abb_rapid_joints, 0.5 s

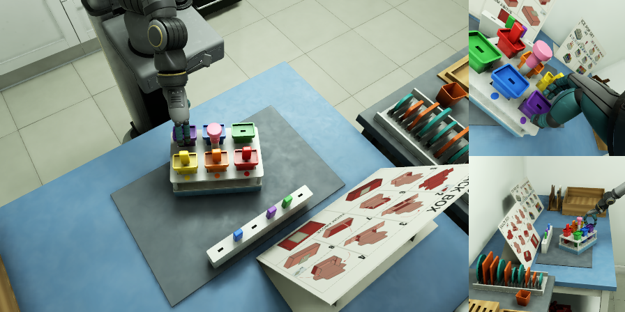R joints 55 -2 43 133 -35 16 48, 435 -98 141, 0 0 -100, 87 -49 0, 43, tips 13 11 104, 18 67 105, 4 67 105. Torso joints 545. Base. Camera 858 -258 785, -40 29 -87, 56 83 2
MoveAbsJ [55.1,-2.1,43.1,132.8,-34.9,16.1,48.5], vmax, fine, tool0;
g_MoveTo 43.2;
Set_thumb [13.0,11.2,104.3];
Set_index [18.1,66.8,105.2];
Set_middle [3.8,67.1,105.1];
Set_torso [545.3];
Set_base [0.0,0.0,0.0];

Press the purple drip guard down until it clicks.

MoveAbsJ [54.0,-3.9,41.7,131.9,-27.5,17.4,41.4], vmax, fine, tool0;
g_MoveTo 26.4;
Set_thumb [13.1,19.4,104.4];
Set_index [18.0,57.3,105.3];
Set_middle [3.0,57.5,105.1];
